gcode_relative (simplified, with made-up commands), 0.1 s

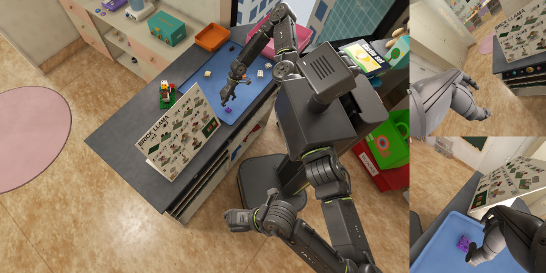R 272 -333 77, -9 15 -98, 85 53 0, 28, tips 13 11 91, 13 68 91, 5 37 62, -8 34 55, -18 33 50. L 381 299 361, 0 0 -100, -97 26 0, 30, tips 13 -10 104, 12 -69 105, 5 -37 63, -8 -34 55, -17 -32 50. Base. Camera 454 389 1157, -2 -45 -89, -99 15 -6

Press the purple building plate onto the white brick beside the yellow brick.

T1 G91 G1 X0.0 Y0.1 Z-15.7 A0.0 B0.0 C-0.3 S28.3
T2 G91 G1 X0.0 Y0.0 Z0.0 A0.0 B0.0 C0.0 S30.2
